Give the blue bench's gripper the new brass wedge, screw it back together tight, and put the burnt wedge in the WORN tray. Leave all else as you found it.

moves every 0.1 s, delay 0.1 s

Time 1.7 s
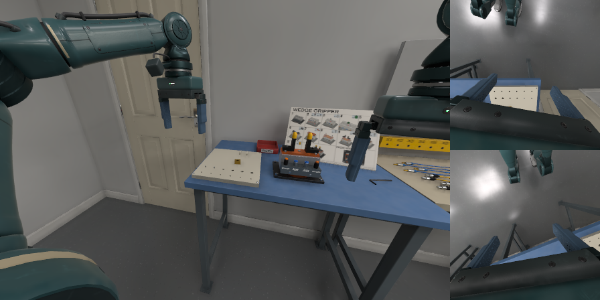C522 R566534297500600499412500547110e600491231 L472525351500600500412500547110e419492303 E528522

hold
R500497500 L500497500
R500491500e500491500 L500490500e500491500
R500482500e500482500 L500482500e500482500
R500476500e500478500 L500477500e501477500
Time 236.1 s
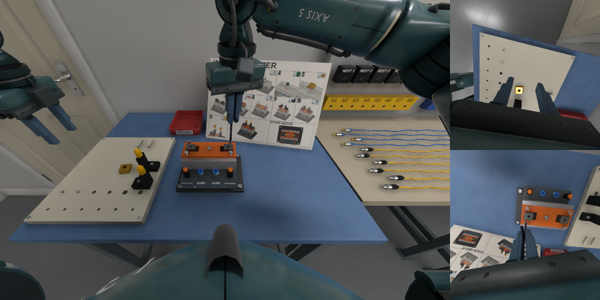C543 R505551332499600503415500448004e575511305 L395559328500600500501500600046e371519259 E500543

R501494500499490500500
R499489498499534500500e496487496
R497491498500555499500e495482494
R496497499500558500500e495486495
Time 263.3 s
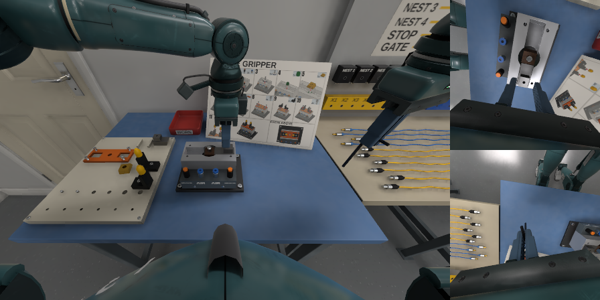C543 R568546305499600502407500465004e626521266 L501565328500600500502500600035e432499302 E500543

hold
L500500500
hold
L500501501
L500507501
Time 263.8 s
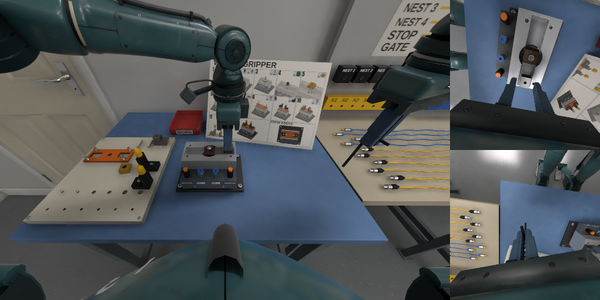C543 R568546305499600502406500465004e626521266 L502566328500600500502500600035e432499302 E500543

L500512501
L500513501
L500511500
L500507500
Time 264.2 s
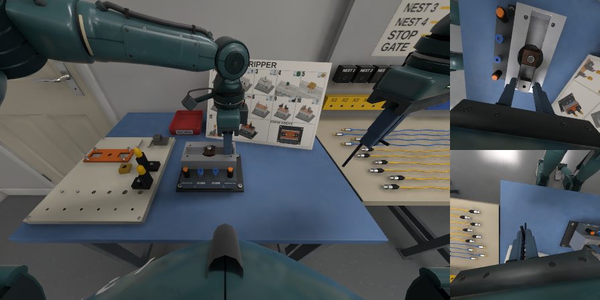C543 R568546305499600502406500465004e626521265 L502571329500600500502500600035e432502303 E500543

hold
L500500500
L500500500500500500465
hold
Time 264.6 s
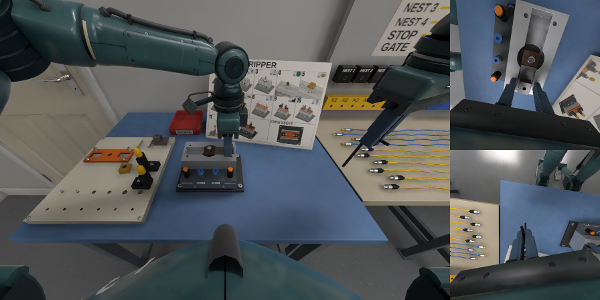C543 R568546305499600502406500465004e626521266 L502572329500600500502500600032e432502303 E500543

L500500500
hold
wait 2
L500499500
L500495500
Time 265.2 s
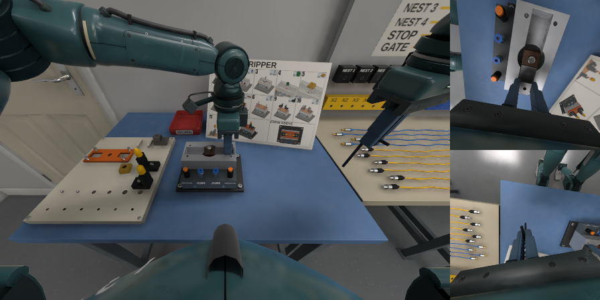C543 R568546305499600502406500465004e626521266 L502572328500600500502500600022e432502303 E500543

L500490500e501492496
L501487500
L501485500
L500486500
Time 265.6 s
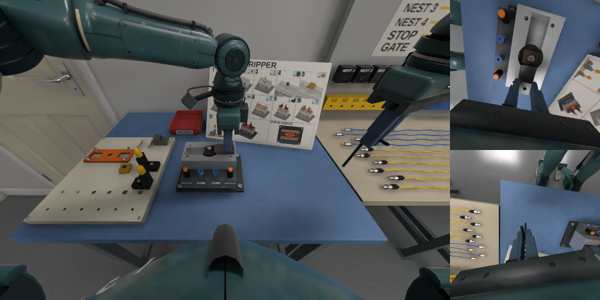C543 R568546305499600502407500465004e626521265 L502568328500600500502500600022e432500302 E500543

L500488500
L500493500
hold
hold
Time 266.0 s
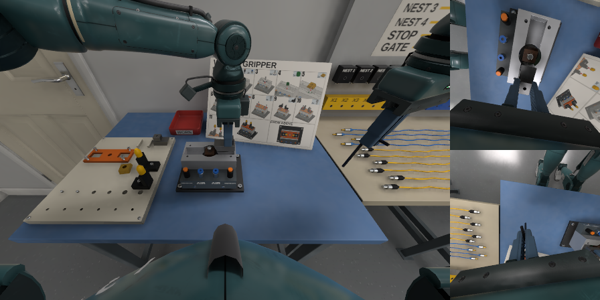C543 R568546305499600502406500465004e626521265 L502565329500600500502500600022e432499301 E500543

hold
L496490501
L488481503
L471481508
L454488513e464498490
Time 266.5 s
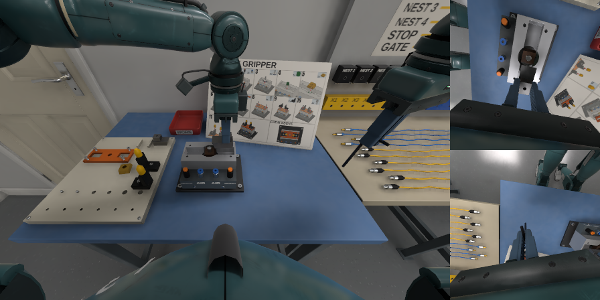C543 R568546305499600502406500465004e626521265 L498560330500600500502500600022e427498300 E500543

L444498516e458503488
L442507516e458510489
L443515516e461514489
L444520516e464515489
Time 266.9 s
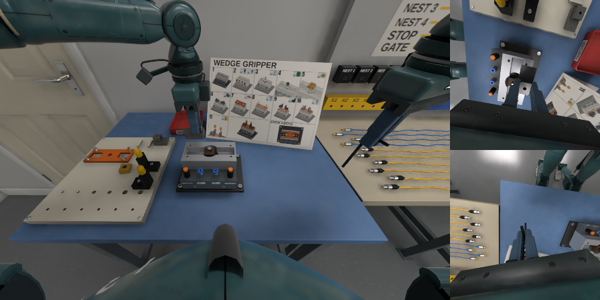C543 R569546305499600502406500465004e626521265 L474561337500600500502500600022e409501295 E500543

L446525515e467518490
L449529514e471519490
L455533513e477520492
L463535511e483519495
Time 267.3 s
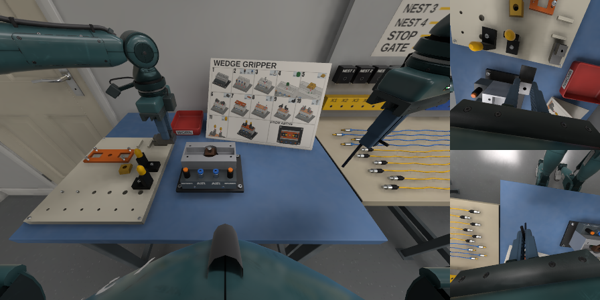C543 R569546305499600502406500465004e626521265 L451573343500600500502500600022e396510291 E500543

L477531507
L489525503
L496517501
L499511500500499500500
